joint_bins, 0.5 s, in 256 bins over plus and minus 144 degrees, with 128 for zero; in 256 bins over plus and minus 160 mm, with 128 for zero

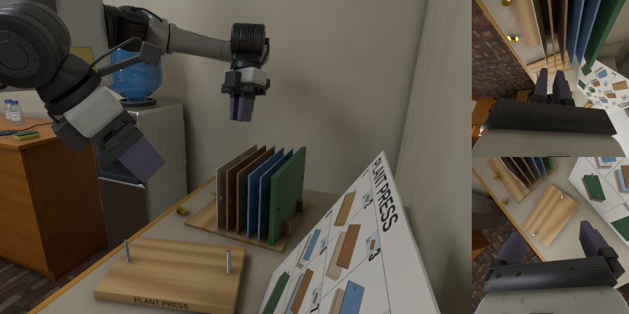R joints 64 22 -60 88 -97 76 -28, 569 1 264, 1 58 -81, 100 -8 -5, 94. L joints 58 68 -58 121 84 -82 -36, 448 307 264, 13 -24 -96, 99 10 11, 13. Torso joints 412. Base. Camera 959 -150 392, -72 62 -32, 65 76 0

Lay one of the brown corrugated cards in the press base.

127 124 127 126 128 126 124 255 124 128 124 123 126 134 136 36 128 128 128 128
